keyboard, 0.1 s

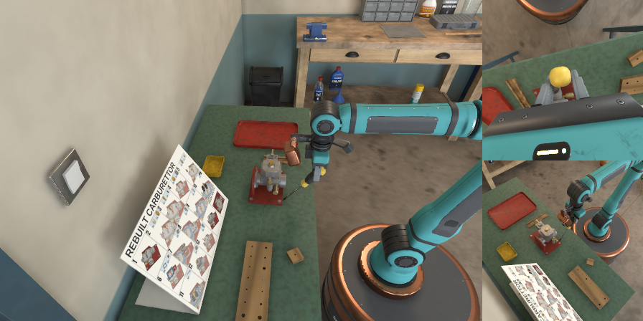R 225 721 731, 0 100 0, -14 0 -99, 32. Camera 871, -3 66 75, 100 4 0

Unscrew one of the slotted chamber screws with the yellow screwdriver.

> a17 r7 w2 x2
